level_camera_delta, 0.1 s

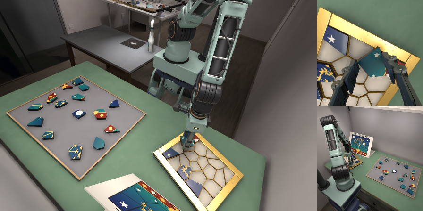R 184 563 354, 0 100 0, 17 0 99, 53. Base. Camera 628, 8 71 70, 99 -11 0

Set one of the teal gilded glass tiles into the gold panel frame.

R509501495500504499495 B500500500
